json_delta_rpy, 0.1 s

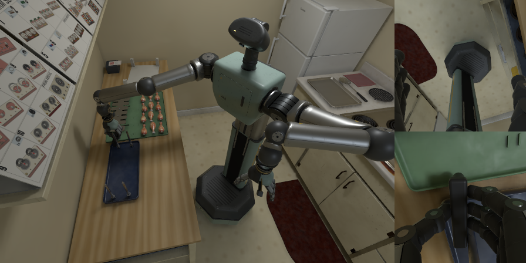R 604 -537 79, 0 1 -100, -80 59 1, 14, tips 0 -18 145, 23 15 147, 0 14 146, -23 13 146. L 358 345 329, -1 0 -100, 48 -88 0, 126, tips 0 76 145, 23 -74 147, 0 -74 147, -23 -74 147. Base. Camera 809 481 1106, -46 -50 -74, -75 67 1

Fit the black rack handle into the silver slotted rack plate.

{"right": {"position": {"x": -0.6, "y": -0.4, "z": 0.1}, "grip": 0.00}, "left": {"position": {"x": -0.6, "y": -0.9, "z": 0.5}}, "base": {"forward": -9.4, "left": -15.0, "turn_left": 0.1}}
